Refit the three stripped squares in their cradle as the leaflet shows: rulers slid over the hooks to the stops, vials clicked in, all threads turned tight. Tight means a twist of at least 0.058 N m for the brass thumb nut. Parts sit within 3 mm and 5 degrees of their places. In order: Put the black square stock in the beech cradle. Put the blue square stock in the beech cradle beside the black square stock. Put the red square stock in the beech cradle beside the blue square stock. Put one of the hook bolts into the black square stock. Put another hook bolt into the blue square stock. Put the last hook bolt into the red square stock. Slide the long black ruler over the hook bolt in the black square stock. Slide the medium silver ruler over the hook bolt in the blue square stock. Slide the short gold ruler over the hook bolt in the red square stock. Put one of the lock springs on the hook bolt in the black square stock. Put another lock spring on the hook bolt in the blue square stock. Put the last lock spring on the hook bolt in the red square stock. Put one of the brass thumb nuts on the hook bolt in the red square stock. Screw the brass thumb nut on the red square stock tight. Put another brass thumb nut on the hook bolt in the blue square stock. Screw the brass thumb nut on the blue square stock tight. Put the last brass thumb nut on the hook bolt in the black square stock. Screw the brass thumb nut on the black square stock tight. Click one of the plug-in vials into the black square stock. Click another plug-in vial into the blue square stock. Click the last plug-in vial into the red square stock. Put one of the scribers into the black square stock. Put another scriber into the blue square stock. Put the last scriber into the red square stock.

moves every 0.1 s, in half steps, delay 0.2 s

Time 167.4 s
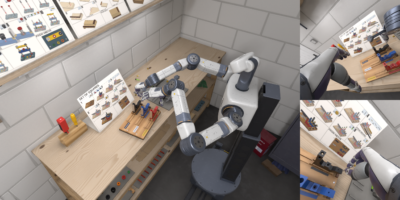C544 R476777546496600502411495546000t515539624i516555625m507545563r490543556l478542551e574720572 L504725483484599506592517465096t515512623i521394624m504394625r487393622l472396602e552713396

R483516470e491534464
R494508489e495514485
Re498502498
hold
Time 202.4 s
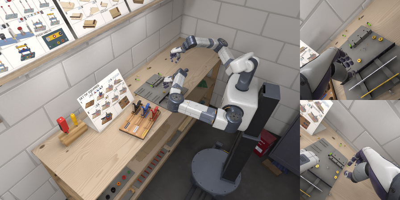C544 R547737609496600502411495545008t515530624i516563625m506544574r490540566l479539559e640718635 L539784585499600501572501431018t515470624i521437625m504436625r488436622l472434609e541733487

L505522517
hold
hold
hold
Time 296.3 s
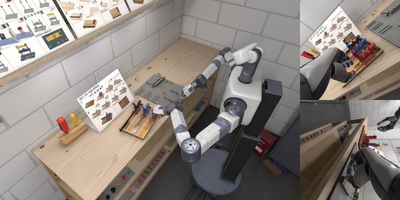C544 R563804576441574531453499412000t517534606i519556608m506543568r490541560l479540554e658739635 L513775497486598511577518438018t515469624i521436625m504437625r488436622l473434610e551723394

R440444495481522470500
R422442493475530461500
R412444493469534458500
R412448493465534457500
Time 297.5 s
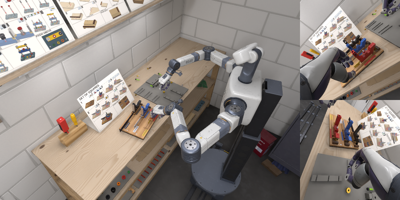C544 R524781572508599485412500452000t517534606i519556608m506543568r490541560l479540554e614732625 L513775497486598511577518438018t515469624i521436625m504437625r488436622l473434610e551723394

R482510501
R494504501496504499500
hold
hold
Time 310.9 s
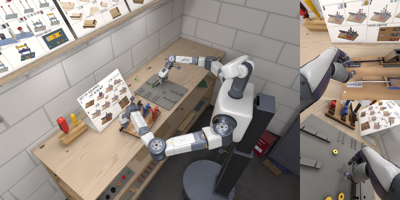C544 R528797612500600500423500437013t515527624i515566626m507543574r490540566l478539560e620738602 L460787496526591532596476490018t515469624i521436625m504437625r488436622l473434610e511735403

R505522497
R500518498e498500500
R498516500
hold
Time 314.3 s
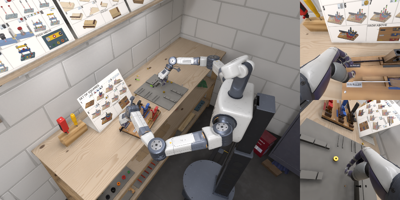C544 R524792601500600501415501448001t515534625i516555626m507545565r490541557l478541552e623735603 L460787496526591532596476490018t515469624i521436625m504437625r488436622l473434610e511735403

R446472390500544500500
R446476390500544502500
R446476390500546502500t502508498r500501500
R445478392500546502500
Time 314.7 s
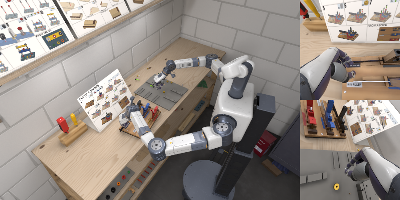C544 R514787580501600501403501474001t515534625i516555626m507545565r490541557l478541552e615733602 L460787496526591532596476490018t515469624i521436625m504437625r488436622l473434610e511735403

R445480392500544500500
R444482390500544500500e396508456
R444484390500546500500e388506444
R444488390500546500500e388506434
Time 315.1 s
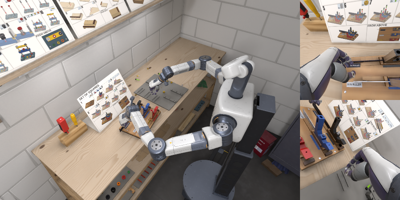C544 R503782559500600500400500504001t515534625i516555626m507545565r490542557l478541552e599735596 L460787496526591532596476490018t515469624i521436625m504437625r488436622l473434610e511735403

R446492396500544500500
R451498405500540500500
R465506428500530500500
R477512451500520502500
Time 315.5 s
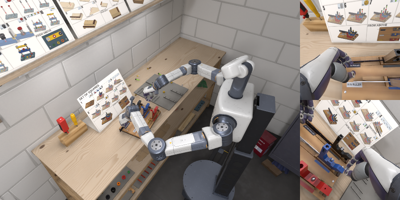C544 R493780538500600500406500533001t515534625i516555626m507545565r490542557l478541552e578737582 L460787496526591532596476490018t515469624i521436625m504437625r488436622l473434610e511735403

R490510478
hold
hold
R500502500
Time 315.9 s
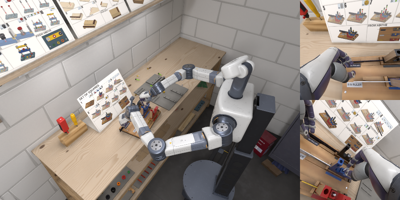C544 R488782529500600500410500544001t515534625i516555626m507545565r490542557l478541552e572739576 L460787496526591532596476490018t515469624i521436625m504437625r488436622l473434610e511735403

hold
R500504502
R503510505
R503516507
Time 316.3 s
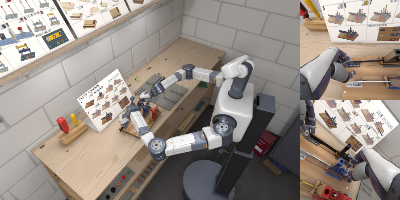C544 R488782529500600500410500544001t515534625i516555626m507545565r490542557l478541552e572739576 L460787496526591532596476490018t515469624i521436625m504437625r488436622l473434610e511735403

R502516502
R500512502
hold
R500502500
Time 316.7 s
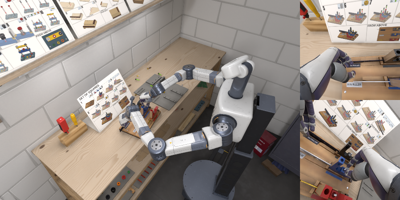C544 R489785530500600500410500544001t515534625i516555626m507545565r490542557l478541552e573740576 L460787496526591532596476490018t515469624i521436625m504437625r488436622l473434610e511735403

hold
hold
R500510500
R500520500
R500520500
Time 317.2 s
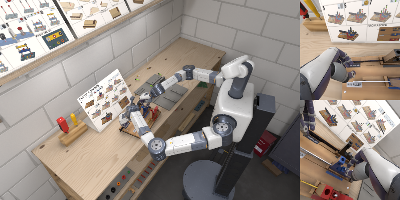C544 R489786530499600500410500544001t515534625i516555626m507545565r490542557l478541552e573741576 L460787496526591532596476490018t515469624i521436625m504437625r488436622l473434610e511735403

R500512500
hold
R500502500
hold
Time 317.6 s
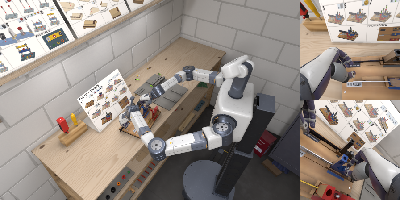C544 R489788530500600500410500544001t515534625i516555626m507545565r490542557l478541552e573742576 L460787496526591532596476490018t515469624i521436625m504437625r488436622l473434610e511735403

hold
Rt500504499i500496499
Rt500499500i500499500
Rt500498500i500502500
Rt500496500i499504500
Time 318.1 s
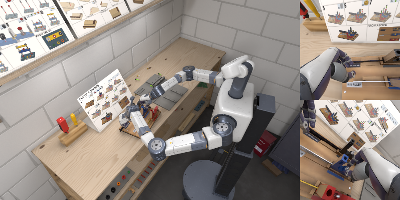C544 R489789530500600500410500544001t515534625i516556626m507545565r490542557l478541552e573742576 L460787496526591532596476490018t515469624i521436625m504437625r488436622l473434610e511735403

Rt500492499i499511499m500500502r500500502l500500502
Rt500494499i499509499
Rt500498500m500498505r500497504l501498505
Ri500501500r500497504
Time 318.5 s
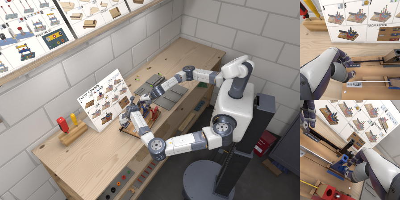C544 R489788530500600500410500544013t515527624i515565625m507545566r490542559l478541553e573742576 L460787496526591532596476490018t515469624i521436625m504437625r488436622l473434610e511735403

R500496500m500500502r500498504l500500503
R500488500m500500502l500500502e499488504
R500480500r500500502l500500502
R500474500m500500502
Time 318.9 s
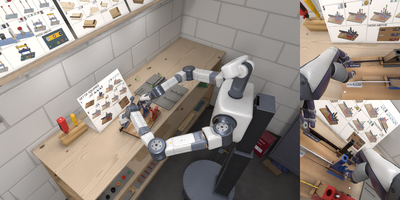C544 R489788530500600500410500544012t515527625i515566625m507543570r490539564l478540558e573741576 L460787496526591532596476490018t515469624i521436625m504437625r488436622l473434610e511735403

R500478500m499500502r500501501
R500486500m499500502r500501501
Rm500500502
Rm500501502
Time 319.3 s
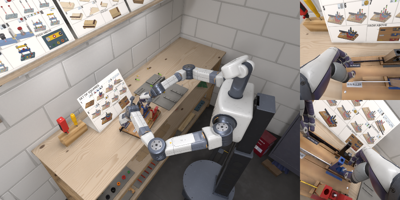C544 R489784530499600500410500544012t515527625i515566625m506543573r490540565l478539559e573739577 L460787496526591532596476490018t515469624i521436625m504437625r488436622l473434610e511735403

Rm500501501
R502498502500498500500t500501500 L502498502
R512492512504488499500t500505499i500496499m500500499r500500499 L506484511499510506500
R526486525511474496500t500502500i500498500m500500501r500500501 L511466527495524513500
R542488545520458494500t500504499i500497499m500500499r500501500 L520456546496540524500
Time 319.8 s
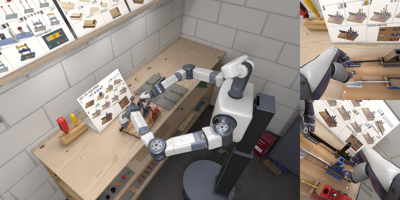C544 R489783531500600501409500542010t515529624i515565625m506543574r490540566l478539559e574739578 L461786496526591532596477488018t515469624i521436625m504437625r488436622l473434610e511735403

R556492558523446494500t500499500i500502500m500500501r500500501 L527456560494552531500e494478521
R563498565523440496500t500503499i500497499m500500499r500500499 L532460565497558536500e495480517
R565502565523438498500t500505499i500495499m500500497r500500497l501500497e591474568 L531464563501560537500
R567504566520438500500e600474564 L531470561507560536500
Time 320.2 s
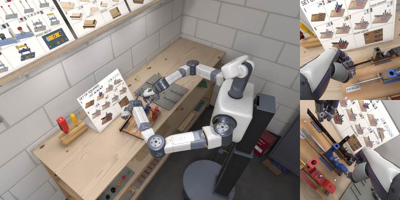C544 R499781541500599515401499510007t515531624i515564625m506543574r490540566l478539559e585735589 L465778506516596522591494459018t515469624i521436625m504437625r488436622l473434610e509731407

R567504566518438501500m500500497r500500497 L530472559512560535500
R568506570516436503500t499495501i499504501m500500502r500500502l500500502 L530476559516562532500
R570508570511436504500i499505502r500500502l500500502 L528478558519562530500
R570510572507436503500t500495501r500500502 L526480558521560528500
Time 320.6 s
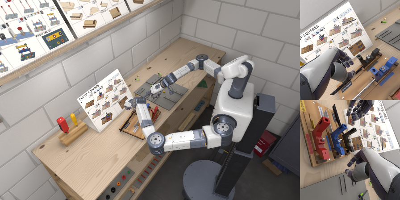C544 R512782555490596527405499468002t515535623i516560624m506543571r490540563l479539557e605730600 L470772518503597524565517426018t515469624i521436625m504437625r488436622l473434610e509731409

R568510572506436503500m500500502r500500502l500500501 L524480555523560527500
R564510569504438503500r500500501 L523486551526558521500
R560508568502442500500 L520490546527556517500
R558510568500442500500 L518494546528554515500
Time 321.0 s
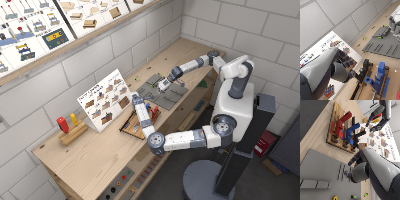C544 R525784568477594524427500431008t515530624i515564626m507543574r490540566l479539559e627726605 L475768529499592538527537411018t515469624i521436625m504437625r488436622l473434610e510736413

R560510570498440498500 L518498546528554513500
R562512571497438495500 L517506540524546511500
R563512573497436493500 L513512529519534506500
R563512573496434489500 L507512516511520504500
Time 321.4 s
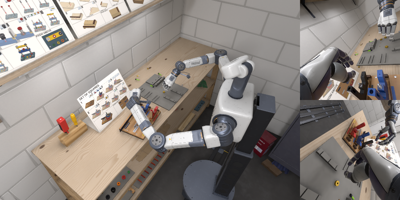C544 R536786581470594514459500409008t515530624i515564626m507543574r490540566l479539559e637725605 L479768538507584553493554416018t515469624i521436625m504437625r488436622l473434610e514748425

R563514573496434487500
R560514570499434484500e461502501
R562516571502434480500
R560516570504434478500
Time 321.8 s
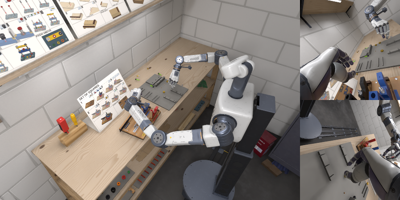C544 R549788595473596500501500400008t515530624i515564626m507543574r490540566l479539559e635726605 L480769541510582557485558420018t515469624i521436625m504437625r488436622l473434610e516750429

R560520570507436475500
R557522566509440475500
R554522561513442474500
R544522549512454478500
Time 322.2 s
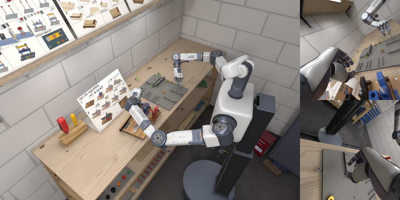C544 R561792608488599494542500409008t515530624i515564626m507543574r490540566l479539559e626727605 L480769541510582557485558420018t515469624i521436625m504437625r488436622l473434610e516750429

R530522534511466484500
R517518519508480489500
hold
hold
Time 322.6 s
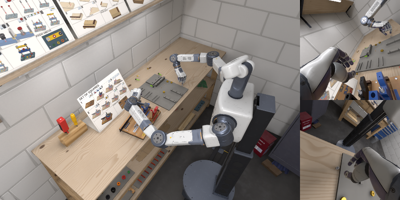C544 R568796616499600499562500422008t515530624i515564626m507543574r490540566l479539559e621729604 L480769541510582557485558420018t515469624i521436625m504437625r488436622l473434610e516750429

hold
R506512503
R511526506
R516534511
